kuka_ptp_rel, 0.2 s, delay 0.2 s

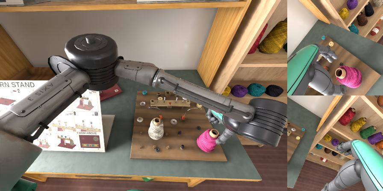R joints 45 91 11 117 98 -102 29, 352 -371 435, 0 0 -100, 100 0 0, 96, tips 15 -12 123, 21 106 124, 4 106 125, -13 107 122, -28 104 102. L joints 100 -5 -98 100 56 -85 99, 375 -185 141, 0 0 -100, -98 18 0, 68, tips 15 -5 124, 24 -89 126, 6 -88 126, -10 -40 66, -21 -39 60. Torso joints 269. Base. Head 12 39. Camera 127 18 507, 70 17 -70, 21 -98 -2

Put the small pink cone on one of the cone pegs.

R: PTP_REL {A1 -0.10, A2 0.32, A3 -0.04, A4 0.01, A5 0.21, A6 0.27, A7 0.02}
L: PTP_REL {A1 -1.04, A2 0.09, A3 -0.79, A4 0.01, A5 -1.19, A6 0.38, A7 0.36}
L: GRIP(68.2)
